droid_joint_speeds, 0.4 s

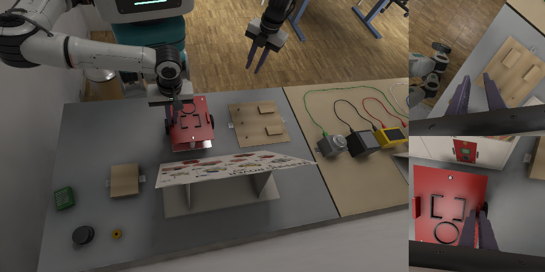R joints 100 17 -101 95 -81 82 -93, 440 -31 126, 0 0 -100, -20 -98 0, 8. L joints 110 78 -97 127 100 -97 -9, 340 330 184, 0 0 -100, 85 53 0, 29. Torso joints 352. Base. Camera 813 -123 736, -40 25 -88, 37 93 10

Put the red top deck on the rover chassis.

[-0.02, 0.00, -0.02, 0.00, -0.02, -0.02, 0.00, 1.00, 0.00, 0.00, 0.00, 0.00, 0.00, 0.00, 0.00, 0.77, 0.000, 0.000, 0.000, 0.000]
